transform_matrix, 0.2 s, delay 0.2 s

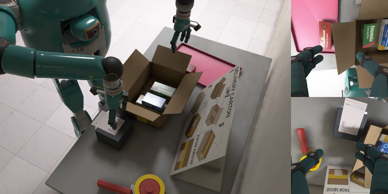R 500 -92 212, -1 1 -100, -64 77 1, 69, tips 0 -44 145, 12 42 147, -12 42 147. L 343 353 204, 1 -2 -100, 28 -96 2, 72, tips 0 45 145, 12 -44 147, -12 -44 147. Base. Camera 995 -357 993, -50 39 -77, 62 78 0
right matrix: -0.772 -0.636 -0.005 0.500 -0.636 0.772 0.005 -0.092 0.001 0.007 -1.000 0.212; gripper: 0.069; thumb: 0.000 -0.044 0.145; index: 0.012 0.042 0.147; middle: -0.012 0.042 0.147
left matrix: 0.959 0.285 0.007 0.343 0.285 -0.958 -0.020 0.353 0.001 0.021 -1.000 0.204; gripper: 0.072; thumb: 0.000 0.045 0.145; index: 0.012 -0.044 0.147; middle: -0.012 -0.044 0.147
base: 0.000 0.000 0.000

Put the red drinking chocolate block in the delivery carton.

right gripper: 0.070; index: 0.012 0.043 0.147; middle: -0.012 0.043 0.147
left matrix: 0.970 0.244 0.007 0.320 0.244 -0.969 -0.024 0.422 0.001 0.025 -1.000 0.184
